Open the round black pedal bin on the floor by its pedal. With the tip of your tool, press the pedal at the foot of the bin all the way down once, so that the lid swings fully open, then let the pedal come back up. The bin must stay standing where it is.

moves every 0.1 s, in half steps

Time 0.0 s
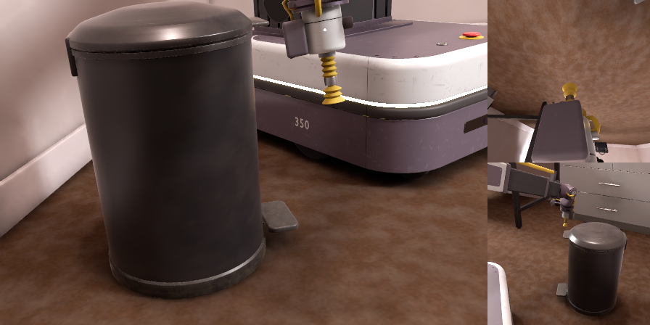C522 R525535383512598487507512599040e528480411

hold
R500500504502496500500
R500500510504492500500
R501502522510484500500
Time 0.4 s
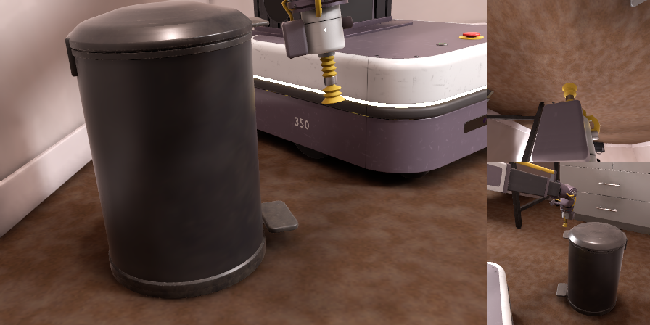C522 R525535384512599490503510599040e528480411

R504504532516474499500
R504506538518468497500
R502504542518466497500
R500504544520466499500
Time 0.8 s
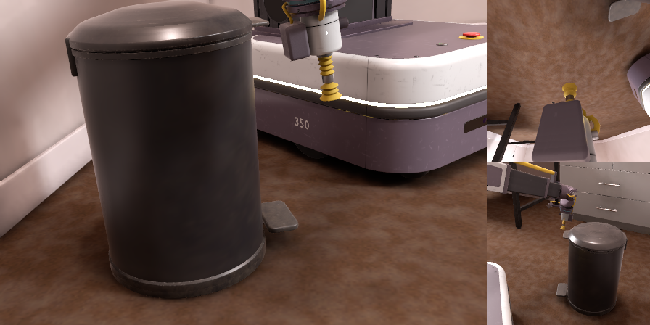C522 R525536392514599505480498598040e528480411

R502506544520466501500
R500506544518466501500
R500506544518466499500
R498506544518466499500
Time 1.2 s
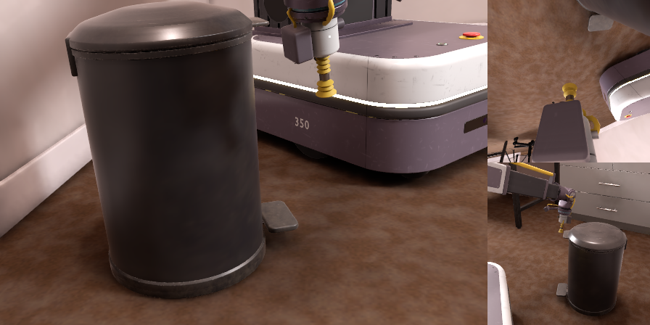C522 R525538402511597521457485589040e529482413

R498506544518466499500
R496504542516466499500
R496504542516466499500
R496504542516466499500
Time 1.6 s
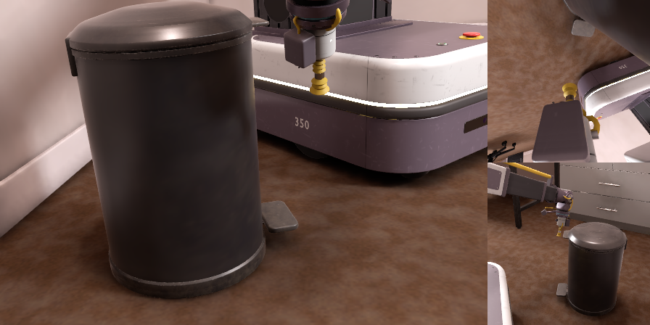C522 R525539411504594534437476574040e531484415

R494506542516466499500
R492506542514466499500
R492506542512468497500
R492504542512468497500
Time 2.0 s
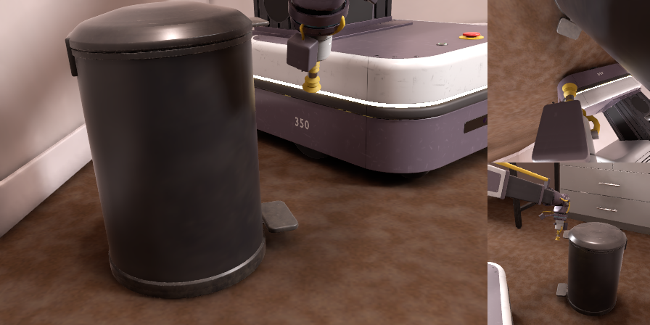C522 R523540420496590543421471554040e533487419

R490504541512468495500
R490506539512470495500
R492506534510474496500
R493504528506480496500
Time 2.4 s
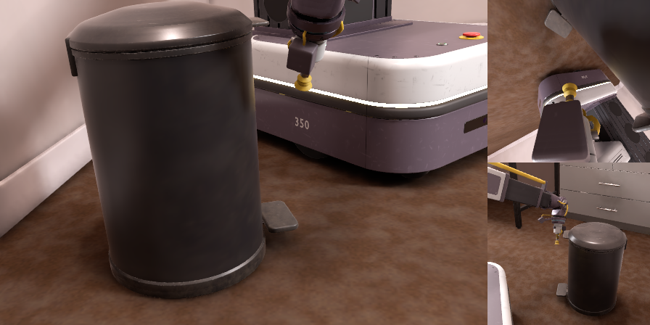C522 R521541427490587548411470534040e535489424

R495500518504486496500
R496500510
hold
hold
hold
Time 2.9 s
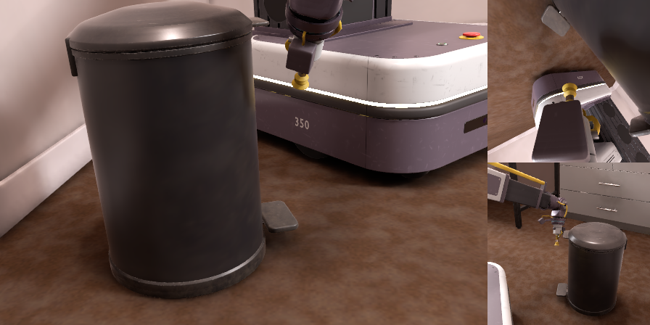C522 R521541429489587549409471530040e535489426

R500504500
R500512500e500512500
R500522500e500522500
R500534500e500534500
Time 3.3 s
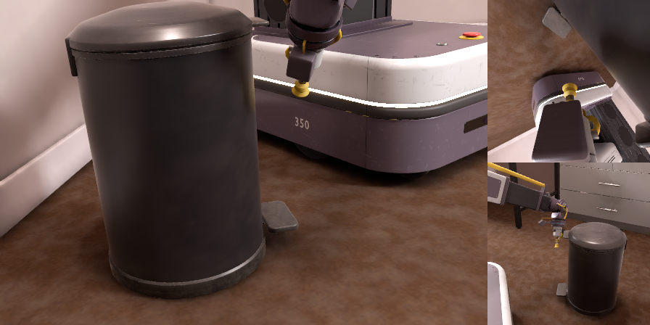C522 R521544429489587549409471530040e535491426

R500544500e500544500
R500552500e500552500
R500554500e500554500
R500552500e500552500
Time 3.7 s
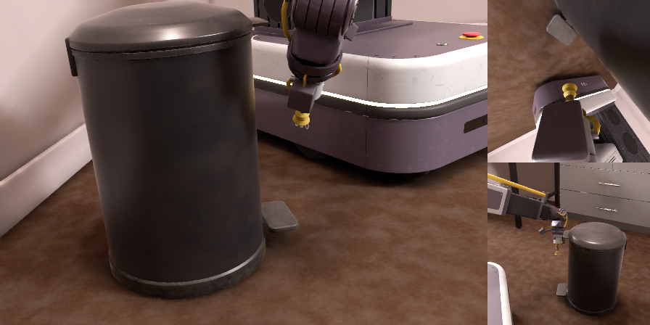C522 R521555429489587549409471530040e535502426

R500546500e500546500
R500542500e500542500
R500540500e500540500
R500538500e500540500
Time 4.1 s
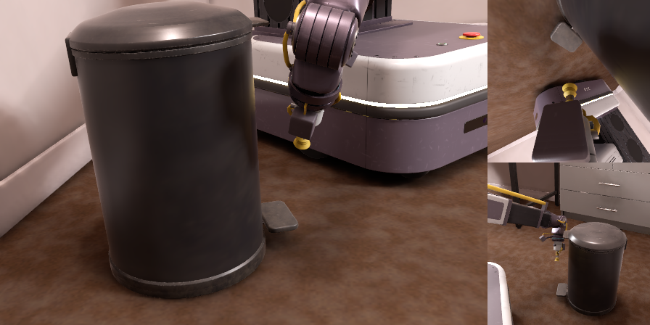C522 R520564429489587549409471530040e535511426

R500544500e500544500
R500546500e500546500
R500546500e500546500
R500544500e500544500
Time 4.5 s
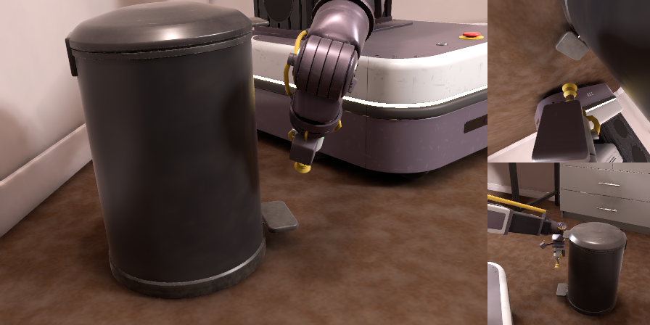C522 R521574429489587549409471530040e535520426

R500542500e500542500
R500540500e500540500
R500540500e500540500
R500540500e500540500
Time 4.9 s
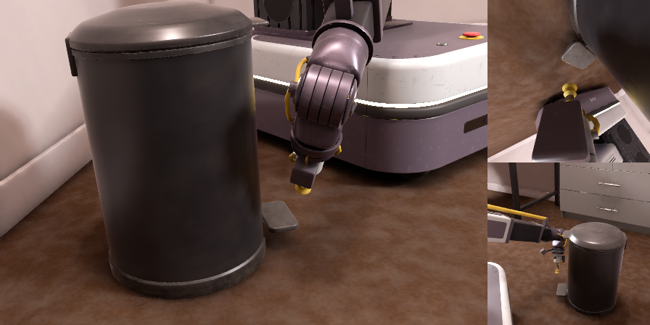C522 R520582429489587549409471530040e535529426

R500538500e500538500
R500536500e500536500
R500530500e502532500
R500520500
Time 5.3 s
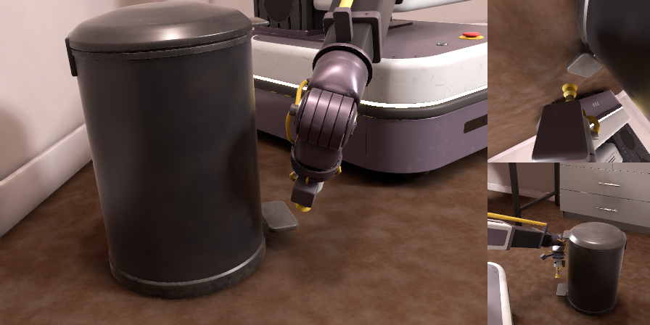C522 R521589429489587549409471530040e535537426

Re500512502
hold
hold
hold
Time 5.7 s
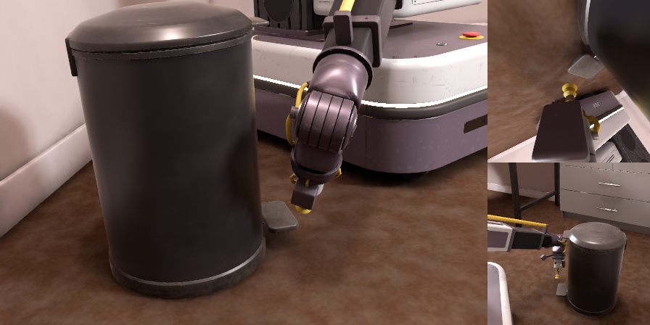C522 R521590429489587549409471530040e535538426

R500502500
hold
R494502506
R487502513
R479506519
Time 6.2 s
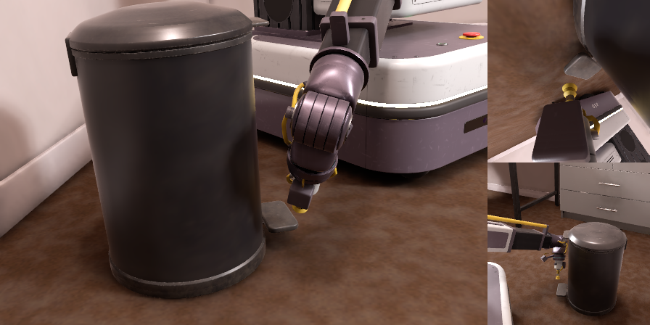C522 R519590431489587549409471530040e534538427

R475510521
R481516517
R489518511
R494520504
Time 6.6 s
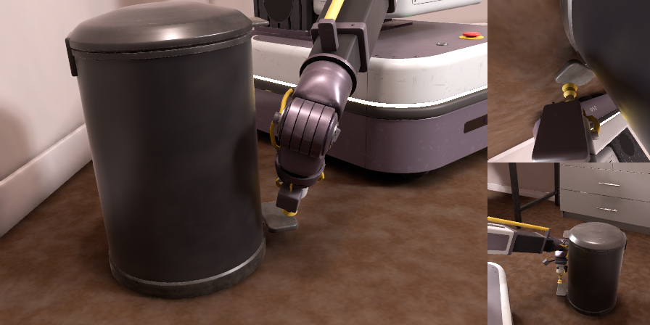C522 R515593434489587549409471530040e530540430

R496520500
R500520500
R500520500
R500522500
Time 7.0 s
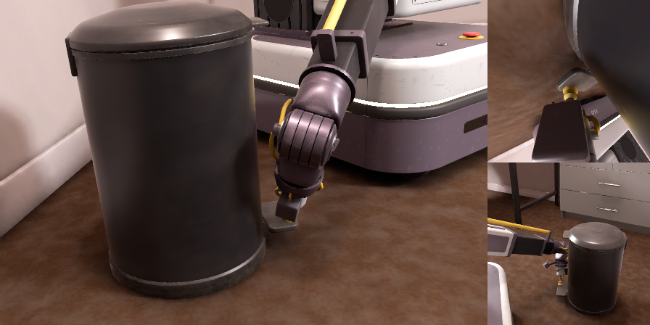C522 R515597434489587549409471530040e530544430

R500524498
R500526500
R502532502
R500534502
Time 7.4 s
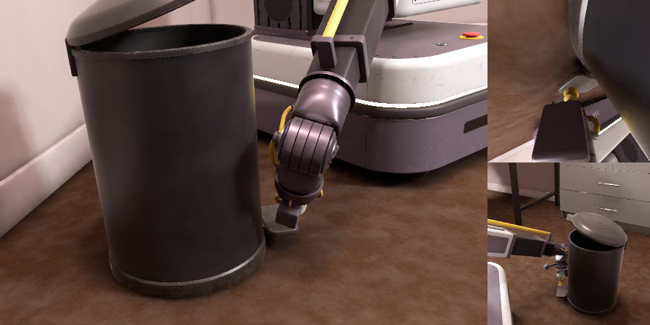C522 R515600434489587548409471530040e530546430

R502534502
R500532502
R500530502
R500526502
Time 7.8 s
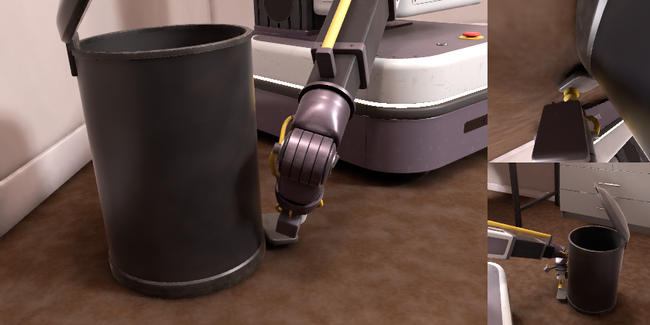C522 R515604434489587548409471530040e530550430

R500522502
hold
R500512500
hold
hold
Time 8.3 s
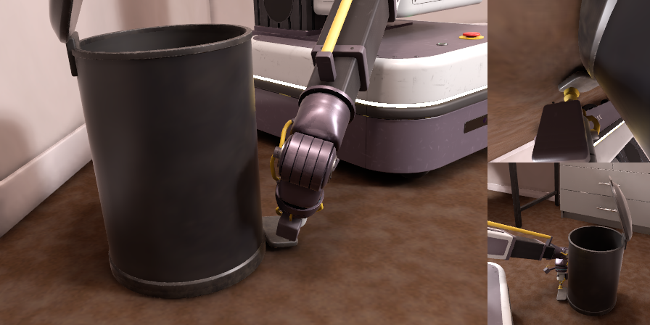C522 R515605434489587548409471530040e530551430

R500516502
R500518502
hold
R500520502
hold
R500520502
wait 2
R500514502
R500506502
R500498502
R500488502
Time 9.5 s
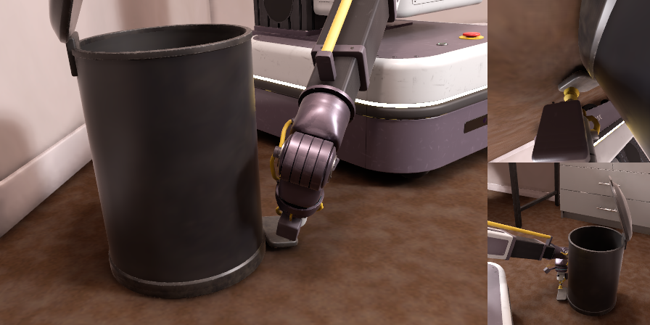C522 R515605434489587548409472530040e530551430

R500482502
R500480502
R500480500
R500480500
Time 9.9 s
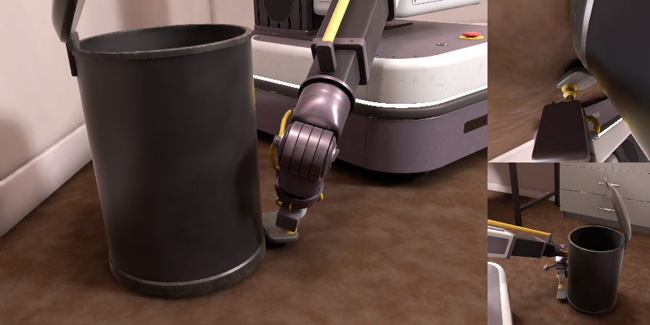C522 R515600434489587549409471530040e530547430

R500480500
R500480500
R500480500
R502478500
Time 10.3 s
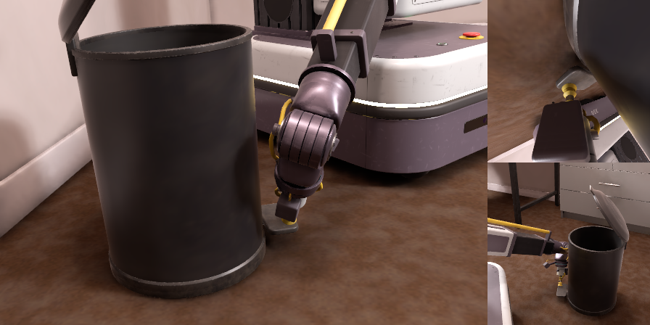C522 R515596434489587549409471530040e530543430

R506472498
R512462491
R525452483
R539444476
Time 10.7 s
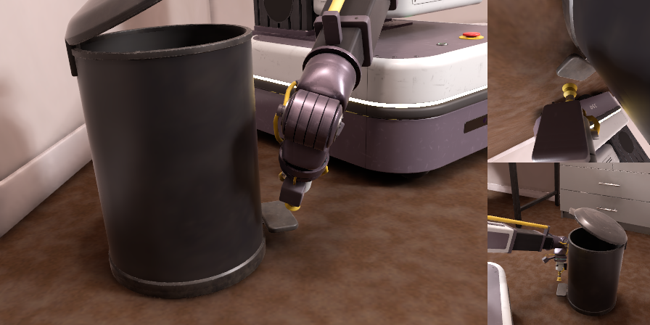C522 R518589432489587549409471530040e532537429

R552440467
R558438463
R560442463
R554452467
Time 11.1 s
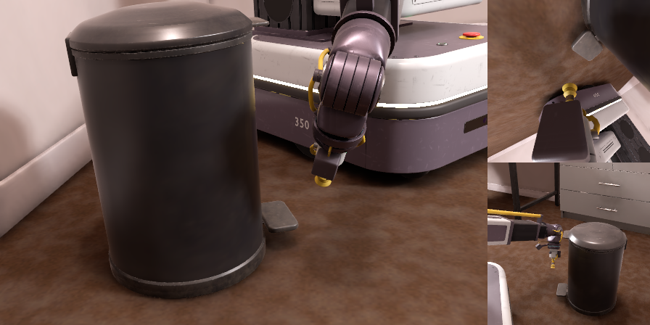C522 R529576425489587549409471530040e543526423

R539466476
R525478485
R512490493
R504498498
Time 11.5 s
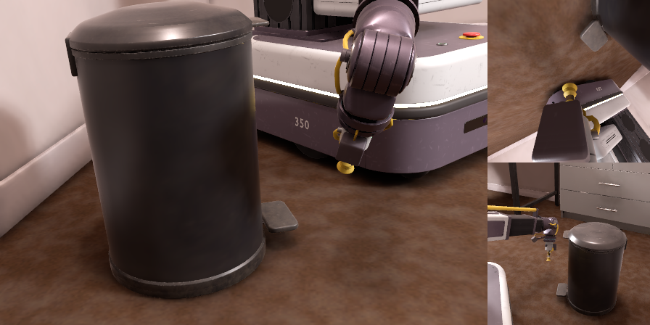C522 R535571421489587549409471530040e548521420

hold
hold
hold
hold
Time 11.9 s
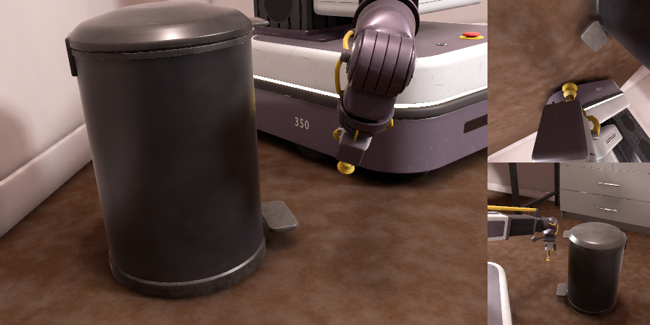C522 R535571421489587549409471530040e548521420

hold
hold
hold
